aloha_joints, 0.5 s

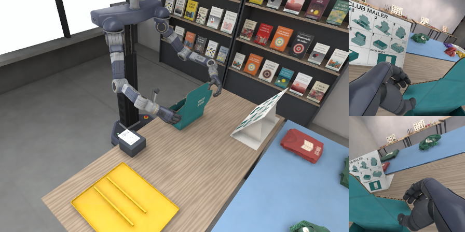R joints 29 35 -18 64 66 -61 5, 645 -190 178, 13 84 -53, 99 -15 0, 31, tips 15 24 125, 21 70 125, 4 70 125, -12 71 122, -27 73 109. L joints 43 43 -54 66 82 -46 14, 648 155 179, 11 -84 -54, -99 -13 0, 32, tips 15 -23 125, 21 -70 125, 4 -70 125, -13 -70 122, -28 -73 109. Torso joints 649. Base. Camera 1303 -1011 1088, -48 58 -66, 73 68 7
[0.754, 0.750, -0.942, 1.152, 1.426, -0.794, 0.241, 0.33, 0.015, -0.023, 0.125, 0.021, -0.070, 0.125, 0.004, -0.070, 0.125, -0.013, -0.070, 0.122, -0.028, -0.073, 0.109, 0.506, 0.615, -0.306, 1.123, 1.150, -1.066, 0.092, 0.32, 0.015, 0.024, 0.125, 0.021, 0.070, 0.125, 0.004, 0.070, 0.125, -0.012, 0.071, 0.122, -0.027, 0.073, 0.109, 0.649, 0.000, 0.000, 0.000]

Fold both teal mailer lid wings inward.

[0.754, 0.749, -0.942, 1.152, 1.427, -0.794, 0.240, 0.14, 0.015, -0.033, 0.125, 0.021, -0.061, 0.125, 0.004, -0.062, 0.125, -0.013, -0.058, 0.122, -0.028, -0.063, 0.109, 0.506, 0.615, -0.307, 1.124, 1.150, -1.066, 0.092, 0.13, 0.015, 0.033, 0.125, 0.021, 0.060, 0.125, 0.004, 0.060, 0.125, -0.013, 0.061, 0.122, -0.027, 0.063, 0.109, 0.649, 0.000, 0.000, 0.000]
